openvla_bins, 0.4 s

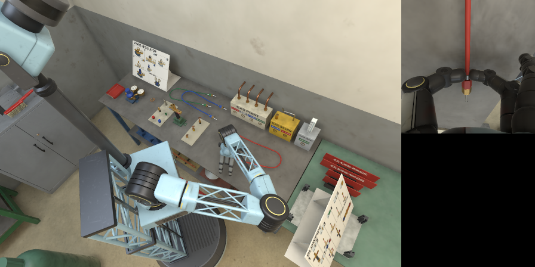R 189 157 1432, 16 57 81, -36 80 -48, 3, tips 0 -16 156, 30 102 173, 0 11 159, -30 103 173. Base. Camera 1344, -15 -53 -84

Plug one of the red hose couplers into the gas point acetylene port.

187 111 91 130 163 169 0 128 128 128 128 125 129 128 128 128 128 126 129 128 128 128
